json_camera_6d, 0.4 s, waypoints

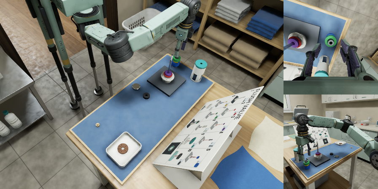R 194 -233 1039, -5 60 80, 45 -70 56, 59. Base. Camera 804, 5 -60 -80
{"arm": {"position": [0.194, -0.233, 1.039], "rotation": [-0.892, -0.383, 0.239, 0.449, -0.700, 0.555], "gripper": 0.059}, "base": [0.000, 0.000, 0.000]}

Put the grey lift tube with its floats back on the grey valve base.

{"arm": {"position": [0.192, -0.215, 1.061], "rotation": [-0.889, -0.389, 0.241, 0.455, -0.697, 0.554], "gripper": 0.036}, "base": [0.000, 0.000, 0.000]}
